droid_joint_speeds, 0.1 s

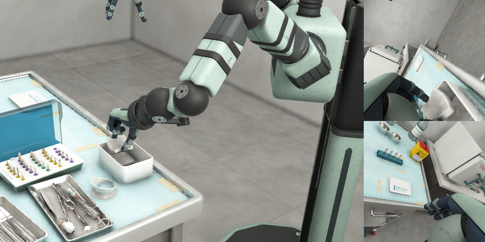R joints 144 -15 54 58 63 -35 -15, 559 59 1121, 0 0 -100, 100 0 0, 81, tips 13 -10 103, 18 89 104, 3 90 105, -11 90 102. L joints 140 33 -43 90 -67 -18 -66, 496 419 924, 30 -8 -95, -64 72 -27, 19, tips 13 -17 105, 12 -62 105, 5 -37 61, -8 -34 54. Torso joints 649. Camera 267 1405 1474, 8 -89 -44, -99 -11 5

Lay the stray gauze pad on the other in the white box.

[0.01, 0.01, 0.01, 0.02, 0.00, 0.01, 0.00, 0.00, 0.000, 0.000, 0.000, 0.000, 0.000, 0.000, 0.000, 0.000, 0.000, 0.000, 0.000, 0.000, -0.23, 0.08, 0.12, 0.00, 0.04, 0.14, -0.17, 0.78, 0.000, 0.000, 0.000, 0.000, 0.000, 0.000, 0.000, 0.000, 0.000, 0.000, 0.000, 0.000, 0.000]
